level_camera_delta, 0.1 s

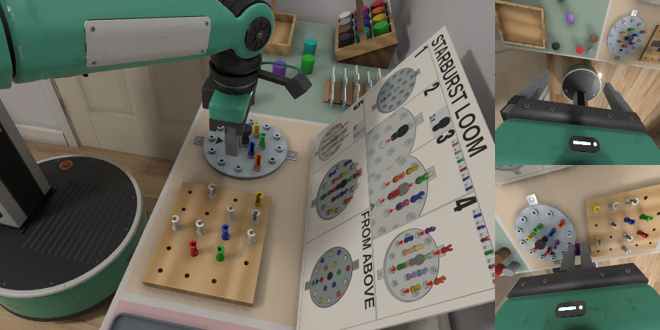R -7 408 424, 0 100 0, -19 0 -98, 11. L -45 183 739, 0 100 0, -22 0 -98, 110. Camera 1302, 3 73 68, 100 -4 0

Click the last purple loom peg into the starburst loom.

R529500559500465499489 L500500500500500500500
